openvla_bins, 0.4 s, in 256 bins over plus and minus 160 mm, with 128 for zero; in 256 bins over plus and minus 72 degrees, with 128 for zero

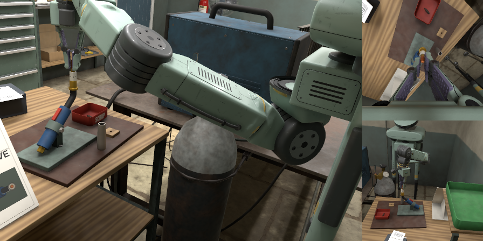R -284 -153 845, -12 90 43, 99 8 11, 8. Camera 502, 12 -90 -42

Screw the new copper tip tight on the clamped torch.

127 129 128 124 160 143 0
